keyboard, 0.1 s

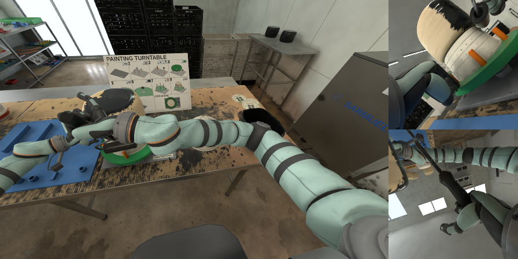R -253 168 216, -71 -41 58, -68 17 -71, 8, tips 13 12 105, 18 33 54, 4 33 54. L -378 442 350, 54 70 46, -53 71 -46, 0, tips 18 -37 68, 15 -38 104, 5 -36 62. Base. Head -11 40. Camera 1362, 2 74 67, 100 -3 0

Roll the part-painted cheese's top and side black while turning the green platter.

R> a1 r6 w5 k1 z2
